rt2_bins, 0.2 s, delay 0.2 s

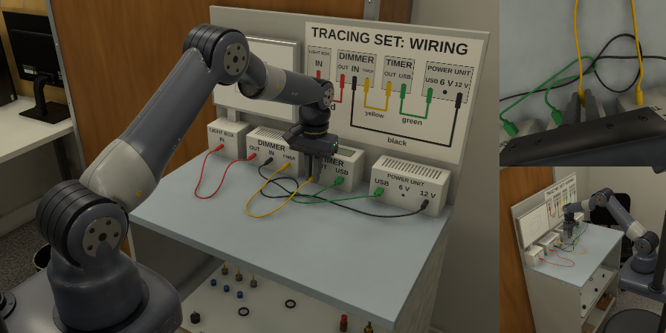R 656 -108 51, 1 0 -100, -1 100 0, 11. Base. Camera -305 -578 663, 72 50 -48, 55 -83 -3

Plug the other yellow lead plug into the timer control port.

0 135 128 128 128 128 128 254 128 128 128
